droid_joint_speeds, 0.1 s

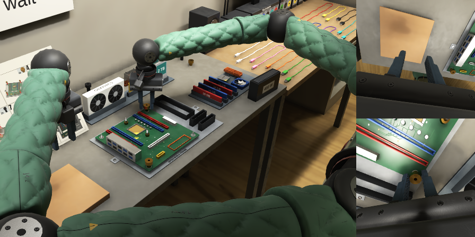R joints 90 32 -94 93 -90 86 -67, 838 -84 38, 0 0 -100, 80 60 0, 27. L joints 106 57 -100 105 -81 91 -136, 758 337 175, 0 -1 -100, -6 -100 1, 42. Torso joints 618. Camera 50 830 823, 48 -67 -57, -80 -60 3

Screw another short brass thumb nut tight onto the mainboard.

[-0.01, -0.02, 0.01, -0.02, -0.01, 0.01, 1.22, 1.00, 0.00, 0.00, 0.00, 0.00, 0.00, 0.00, 0.00, 0.61, 0.002]
